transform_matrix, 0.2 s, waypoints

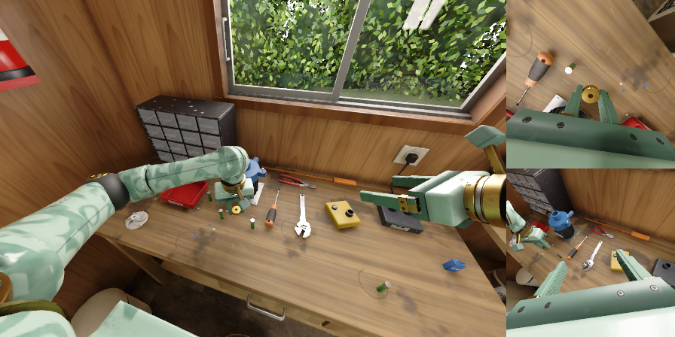R 436 -167 313, 58 52 -63, 67 -74 1, 91. L 432 176 98, 0 0 -100, -46 89 0, 29. Base. Head 17 41. Camera 129 25 576, 72 22 -66, 29 -96 0
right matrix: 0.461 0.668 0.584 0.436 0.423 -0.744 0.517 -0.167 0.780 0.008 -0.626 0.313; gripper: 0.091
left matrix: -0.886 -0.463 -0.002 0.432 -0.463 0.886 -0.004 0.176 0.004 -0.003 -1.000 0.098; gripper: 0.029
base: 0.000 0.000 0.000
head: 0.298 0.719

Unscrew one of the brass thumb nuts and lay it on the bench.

right matrix: 0.462 0.668 0.584 0.436 0.423 -0.745 0.516 -0.167 0.780 0.009 -0.626 0.313
left matrix: -0.970 -0.244 -0.003 0.397 -0.244 0.970 -0.004 0.185 0.004 -0.003 -1.000 0.061; gripper: 0.020
